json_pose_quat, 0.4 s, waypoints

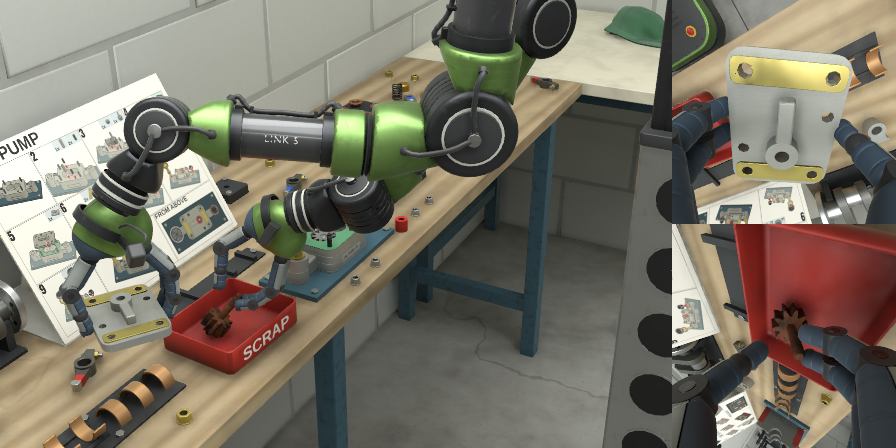R 446 260 877, 46 36 -81, -84 -11 -53, 25, tips 0 -21 145, 12 20 146, -12 21 147. L 438 479 966, 0 0 -100, 54 84 0, 79, tips 0 48 145, 12 -48 147, -12 -47 147. Base. Camera -284 1150 1578, 47 -75 -47, -86 -51 -3
{"right": {"position": [0.446, 0.260, 0.877], "rotation": [0.301, -0.742, 0.595, -0.070], "gripper": 0.025, "thumb": [0.000, -0.021, 0.145], "index": [0.012, 0.020, 0.146], "middle": [-0.012, 0.021, 0.147]}, "left": {"position": [0.438, 0.479, 0.966], "rotation": [0.001, -0.279, -0.960, -0.002], "gripper": 0.079, "thumb": [0.000, 0.048, 0.145], "index": [0.012, -0.048, 0.147], "middle": [-0.012, -0.047, 0.147]}, "base": [0.000, 0.000, 0.000]}

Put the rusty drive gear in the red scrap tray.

{"right": {"position": [0.434, 0.242, 0.917], "rotation": [0.297, -0.744, 0.595, -0.066], "thumb": [0.000, -0.022, 0.145], "middle": [-0.012, 0.020, 0.147]}, "left": {"position": [0.438, 0.479, 0.968], "rotation": [0.000, -0.280, -0.960, -0.001], "gripper": 0.063, "thumb": [0.000, 0.034, 0.145], "index": [0.012, -0.037, 0.147], "middle": [-0.012, -0.034, 0.147]}}
